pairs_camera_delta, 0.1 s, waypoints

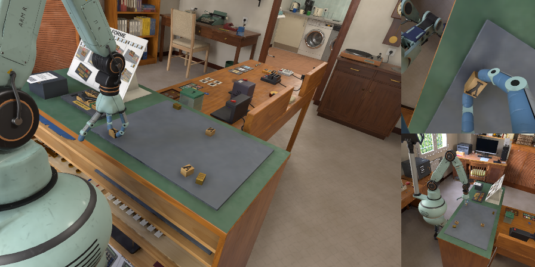R -316 -7 938, -14 85 51, 61 -33 72, 93, tips 0 -111 126, 23 13 147, -23 12 147. Base. Camera 1412, 14 -85 -51

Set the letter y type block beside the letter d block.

position x=+1 y=-12 z=-6 grip=-15 thumb thumb_x=+0 thumb_y=+1 thumb_z=+1 index index_x=-8 index_y=-1 index_z=-2 middle middle_x=+8 middle_y=+0 middle_z=-2 | base forward=-1 left=+0 turn_left=+0.0
